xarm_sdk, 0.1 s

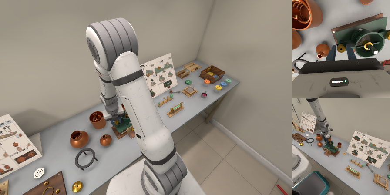R 456 56 112, 0 1 -100, -9 -100 -1, 34. Base. Camera -7 110 790, 59 -35 -73, -50 -86 0
arm.set_servo_cartesian([456.3, 56.4, 111.8, -179.7, 0.0, -5.3])
arm.set_gripper_position(260)
base.move(0.0, 0.0, 0.0)

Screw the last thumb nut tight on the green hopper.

arm.set_servo_cartesian([455.6, 55.7, 111.7, -180.0, -0.4, 24.2])
